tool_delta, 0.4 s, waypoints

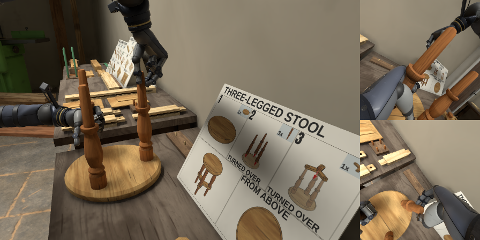R -108 162 700, -29 93 -23, 70 37 61, 13, tips 8 34 122, 23 63 124, 5 61 124, -10 43 56, -22 41 51. L -245 283 677, 52 12 -85, -85 16 -50, 36, tips -26 17 107, 20 -35 73, 6 -32 77, -8 -25 78, -19 -29 83. Base. Camera 437, -1 37 93, 100 2 0

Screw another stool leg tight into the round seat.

R503500501500540603487t515522491i498488496m501495498r500500500l500500500 L497501500500500500501t500500500i500499497m500499495r500500494l501499500 B500500500
